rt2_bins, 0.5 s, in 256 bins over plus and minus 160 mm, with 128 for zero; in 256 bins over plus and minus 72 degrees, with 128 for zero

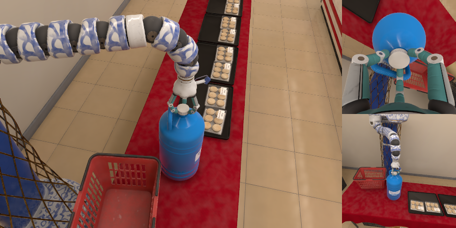R 807 214 417, 0 0 -100, 8 -100 0, 49, tips 0 -32 146, 29 13 146, -27 19 146. Camera 910 -528 1194, -14 66 -74, 97 22 2

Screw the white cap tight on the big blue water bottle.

0 128 128 130 128 128 128 147 128 127 128 129 130 128 124 127 128
